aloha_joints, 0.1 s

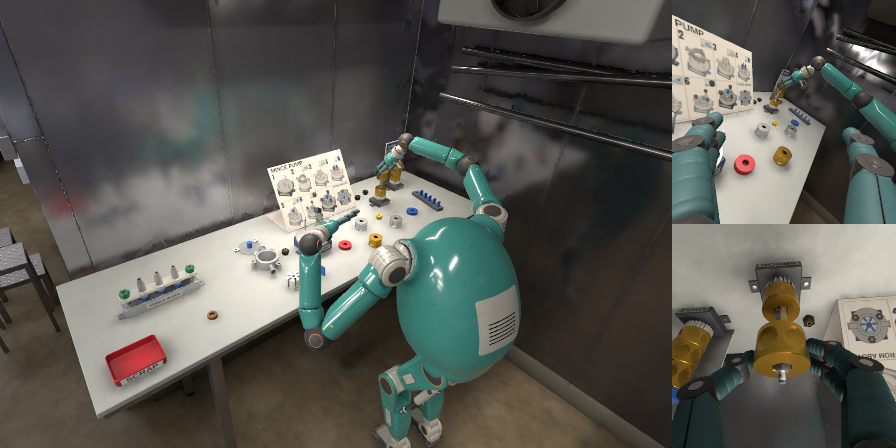R joints 116 60 -78 66 89 -70 -66, 729 -233 172, 50 9 -86, -17 99 1, 50, tips 0 -37 145, 12 31 147, -12 29 147. L joints 20 41 46 142 -76 68 -79, 376 235 237, 60 -80 -7, -71 -57 41, 126, tips 0 75 145, 12 -74 147, -12 -74 147. Torso joints 422. Base. Camera -654 872 960, 72 -44 -53, -50 -87 4
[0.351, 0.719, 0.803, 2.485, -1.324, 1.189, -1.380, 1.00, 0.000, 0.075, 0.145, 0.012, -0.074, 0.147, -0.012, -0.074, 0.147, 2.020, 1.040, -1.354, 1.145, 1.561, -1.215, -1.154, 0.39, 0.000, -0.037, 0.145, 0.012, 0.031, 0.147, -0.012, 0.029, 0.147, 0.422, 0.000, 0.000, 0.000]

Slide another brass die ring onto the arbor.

[0.348, 0.716, 0.803, 2.486, -1.323, 1.189, -1.383, 1.00, 0.000, 0.075, 0.145, 0.012, -0.074, 0.147, -0.012, -0.074, 0.147, 1.979, 1.048, -1.378, 1.187, 1.544, -1.156, -1.123, 0.28, 0.000, -0.008, 0.137, 0.012, 0.007, 0.140, -0.012, 0.006, 0.140, 0.423, 0.000, 0.000, 0.000]
